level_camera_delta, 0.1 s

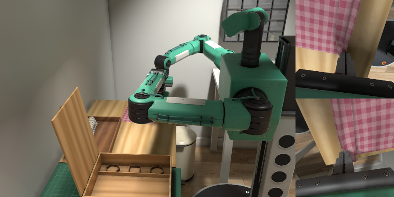R 69 742 1524, 0 100 0, -98 0 17, 2. L 34 743 1327, -1 100 0, 99 1 -16, 2. Base. Camera 1575, -1 44 90, 100 2 0

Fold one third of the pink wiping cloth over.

R465497506500500500499 L464496506500500500499 B500500500
